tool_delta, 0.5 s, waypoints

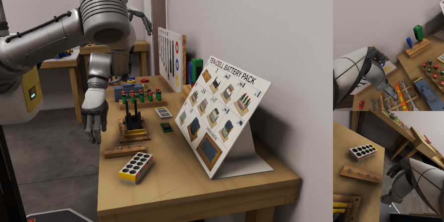R -225 382 791, 0 100 1, -13 1 -99, 68, tips 12 9 134, 25 93 135, 7 92 135, -11 43 71. L -151 123 1405, 0 100 0, -98 0 -21, 104, tips 9 10 133, 25 -112 135, 6 -113 135, -11 -113 131. Base. Camera 448, -1 36 93, 100 2 0

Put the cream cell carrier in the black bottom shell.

R537550499499500441501t500500500i500500500m500500500r500500500 L501500500500500500500 B500500500
